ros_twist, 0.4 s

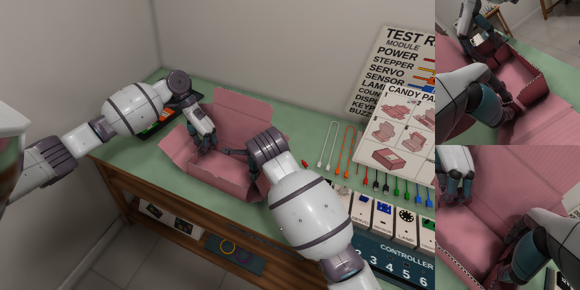R 682 -32 889, -2 -1 -100, 98 22 -2, 50, tips 21 23 153, 30 95 155, 6 93 154. L 719 192 848, -3 -3 -100, 12 99 -3, 0, tips 21 -50 152, 32 -66 154, 5 -66 153. Base. Camera 151 -163 1558, 62 31 -72, 46 -89 1

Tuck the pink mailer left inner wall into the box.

right_twist: {linear: {x: 0.000, y: 0.000, z: 0.000}, angular: {x: 0.00, y: 0.00, z: 0.00}}
right_gripper: {position: 0.065}
right_thumb: {thumb_x: -0.002, thumb_y: -0.004, thumb_z: 0.000}
right_index: {index_x: 0.000, index_y: 0.000, index_z: 0.000}
right_middle: {middle_x: 0.000, middle_y: 0.006, middle_z: 0.002}
left_twist: {linear: {x: 0.002, y: 0.001, z: 0.010}, angular: {x: -0.02, y: -0.03, z: 0.01}}
left_gripper: {position: 0.000}
left_thumb: {thumb_x: 0.000, thumb_y: 0.000, thumb_z: 0.000}
left_index: {index_x: 0.000, index_y: 0.000, index_z: 0.000}
left_middle: {middle_x: 0.000, middle_y: 0.000, middle_z: 0.000}
cmd_vel: {linear: {x: 0.000, y: 0.000}, angular: {z: 0.000}}
